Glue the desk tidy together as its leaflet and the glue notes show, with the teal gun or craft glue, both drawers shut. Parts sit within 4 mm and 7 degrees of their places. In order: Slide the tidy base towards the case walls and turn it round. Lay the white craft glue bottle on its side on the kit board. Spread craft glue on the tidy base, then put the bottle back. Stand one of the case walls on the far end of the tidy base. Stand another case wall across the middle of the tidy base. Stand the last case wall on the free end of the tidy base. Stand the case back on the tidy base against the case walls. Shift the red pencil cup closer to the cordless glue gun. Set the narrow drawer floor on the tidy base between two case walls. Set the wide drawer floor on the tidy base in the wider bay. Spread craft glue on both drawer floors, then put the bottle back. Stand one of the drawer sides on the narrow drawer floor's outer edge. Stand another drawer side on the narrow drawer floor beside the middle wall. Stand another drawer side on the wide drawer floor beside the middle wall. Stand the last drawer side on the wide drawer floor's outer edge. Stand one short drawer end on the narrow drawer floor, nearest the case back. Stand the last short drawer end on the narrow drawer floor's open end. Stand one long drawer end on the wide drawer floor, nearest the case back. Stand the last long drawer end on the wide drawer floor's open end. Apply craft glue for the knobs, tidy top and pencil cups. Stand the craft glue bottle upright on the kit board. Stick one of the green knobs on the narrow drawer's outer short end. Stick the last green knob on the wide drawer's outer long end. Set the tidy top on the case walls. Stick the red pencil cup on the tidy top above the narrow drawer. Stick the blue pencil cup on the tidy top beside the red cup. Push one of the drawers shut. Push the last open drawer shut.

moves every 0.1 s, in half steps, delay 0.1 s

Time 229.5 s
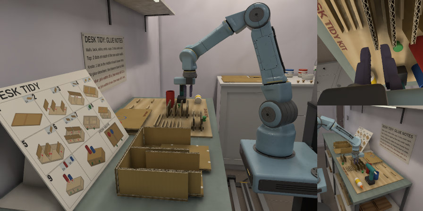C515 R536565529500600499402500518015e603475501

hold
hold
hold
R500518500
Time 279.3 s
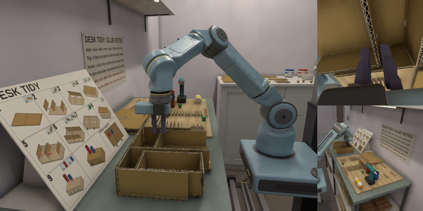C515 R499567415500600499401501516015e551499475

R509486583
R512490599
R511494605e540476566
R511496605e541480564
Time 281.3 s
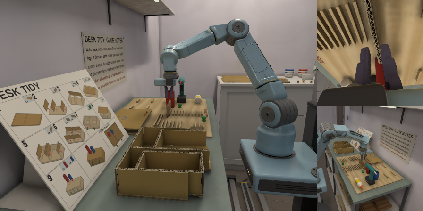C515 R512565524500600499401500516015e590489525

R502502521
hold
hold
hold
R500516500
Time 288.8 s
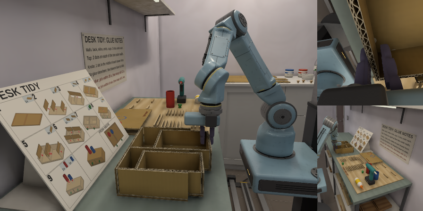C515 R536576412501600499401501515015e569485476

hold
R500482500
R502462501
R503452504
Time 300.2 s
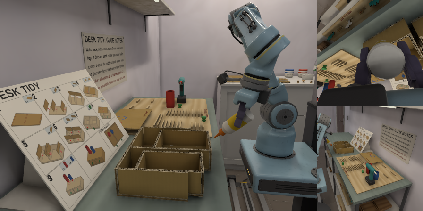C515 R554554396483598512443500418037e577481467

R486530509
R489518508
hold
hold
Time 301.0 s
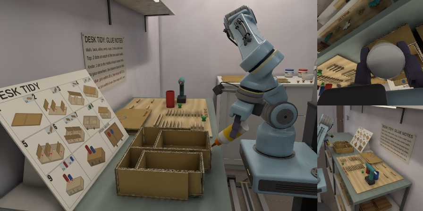C515 R552561398482598512444500417037e573483467

R500500500500500500506
hold
R503496499
R506480496
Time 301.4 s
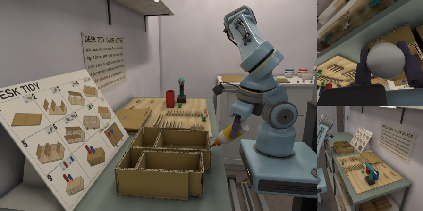C515 R552561398483598512444500417037e573483467

R508462493
R505452487
R496450478e505498491
R484458452e483512467
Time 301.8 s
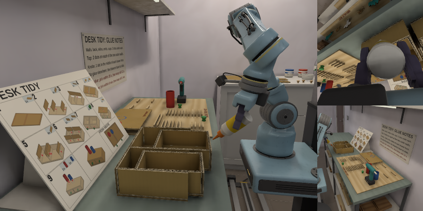C515 R553553395482598512444500417037e577481467

R478470426e466526440
R472488407
R470500401
R472516409
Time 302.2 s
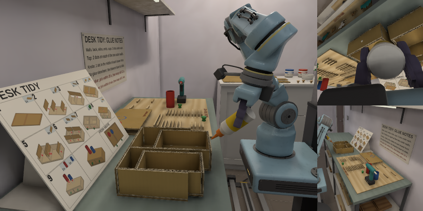C515 R548548379483598513443501418037e571486455

R476528420
R482542448
R490552477
R489546499e475520501
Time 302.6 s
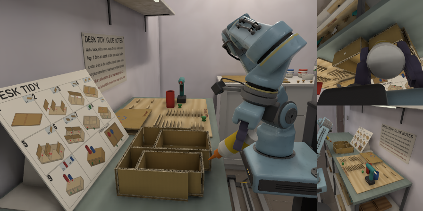C515 R543555364483598513443501418037e565495439

R485536508
R489518508
hold
hold
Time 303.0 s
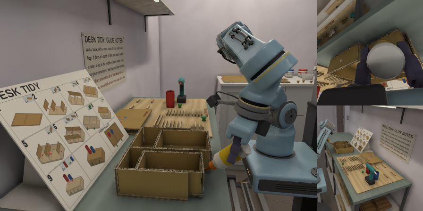C515 R541562365483598513443501418037e561499439

R499498502500500500490
hold
hold
hold
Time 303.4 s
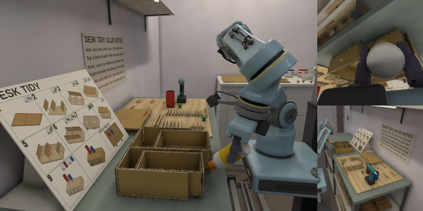C515 R541562365483598513443501418037e561499439

R501500498499500502506
hold
R503496499
R505480498
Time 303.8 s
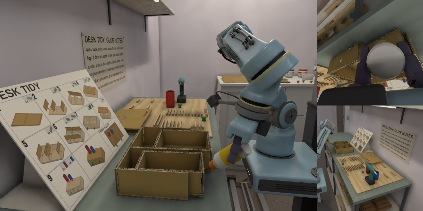C515 R541562365482598512443500418037e561498439

R510464494
R507456495498502499500
R503458499496506498500
R502466505493512496500
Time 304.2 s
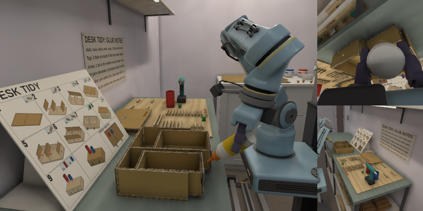C515 R542554364482598512442499418037e564496439

R502476505489518495500
R497480505488524494500
R493482505485528494500
R491484504483530494500e488500528
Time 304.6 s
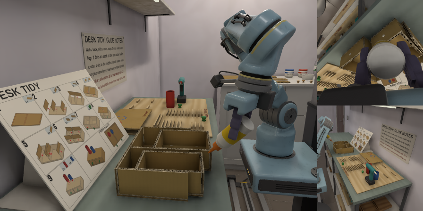C515 R542549365488599506431495428037e565494442

R488486501481532493500
R483488498481532493500
R481488497481530493500
R476490494483530494500
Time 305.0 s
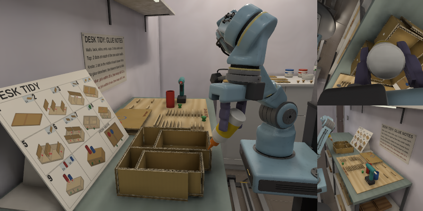C515 R539546366493600494415491448037e562494448

R472492493483530494500
R469492491481530493500
R464492491481530493500
R462494487483532494500
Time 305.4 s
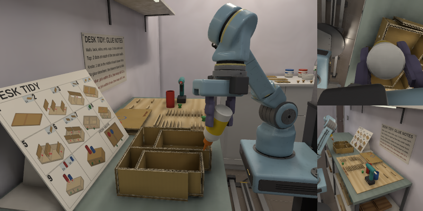C515 R533544364495598482405490470037e560495451

R459494483483532494500
R455494482481530493500
R451496482481530493500e474520502
R449498481483530494500e474522498
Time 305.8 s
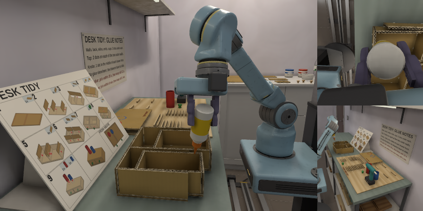C515 R523543361495595470400493495037e556498452

R448496478483530494500e480522492
R449496476483528494500
R453498478485524494500
R465500484490518497500
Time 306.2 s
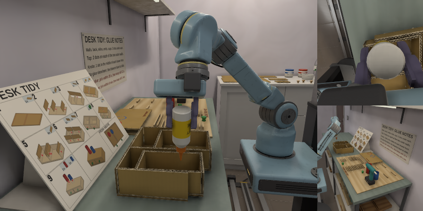C515 R512542356493591460401499517037e551503450

R476504490494512499500
R490514497496506500500
R497522501
R501516503
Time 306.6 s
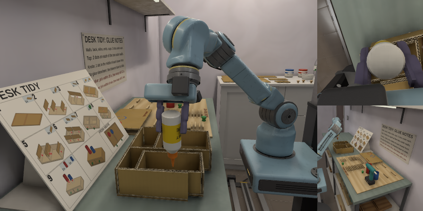C515 R508544354490590457403501525037e549505449

hold
R502500501
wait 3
R500500500500500500490
hold
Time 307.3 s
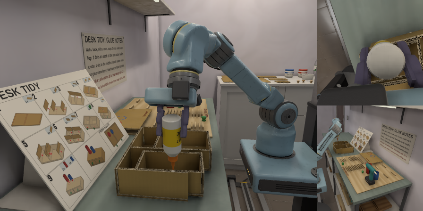C515 R508546354490590457403501525037e549505450

hold
hold
R500498500500500500506
hold
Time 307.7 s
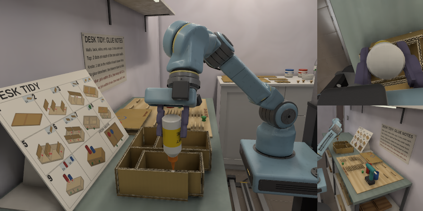C515 R508546354490590457403501525037e549505450

R498498499
R494490499
R484484501
R464488504
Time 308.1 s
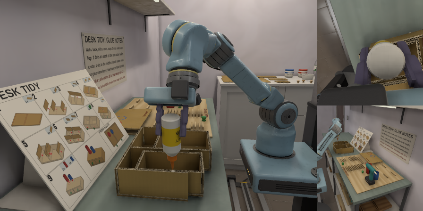C515 R507545354490590457403501525037e549506449

R443496507
R427500510
R425498511
R432500510
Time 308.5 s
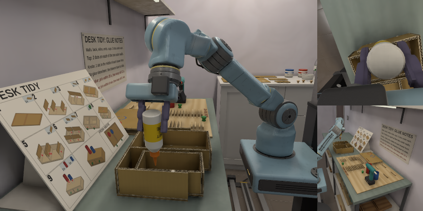C515 R496544356491590457403502524037e546511445

R447504507
R470512505
R487516504
R496510503
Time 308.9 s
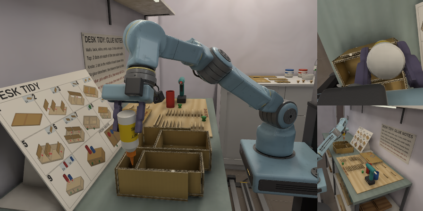C515 R485545358490590457403501524037e544518438

hold
hold
hold
R500500500500500500490
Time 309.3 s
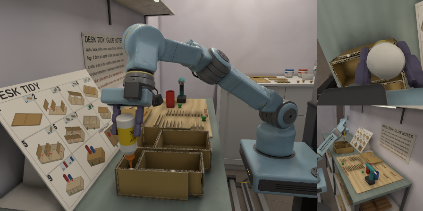C515 R484547358490590457403501525037e543518439

hold
hold
hold
R500500500500500500506
hold
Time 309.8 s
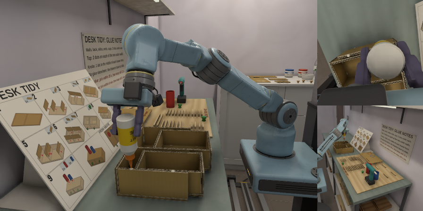C515 R484547358490590457403501525037e543518439

R500494504
R503484513
R506482532
R508490558e493468575
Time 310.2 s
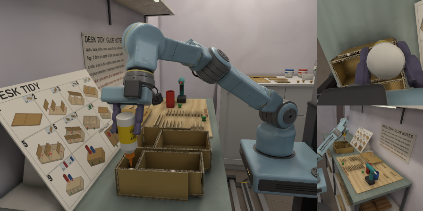C515 R484545359490590457403501525037e543517440

R510496582e494460603
R515498598e504456615
R518496606e513456615
R517500608e520462609
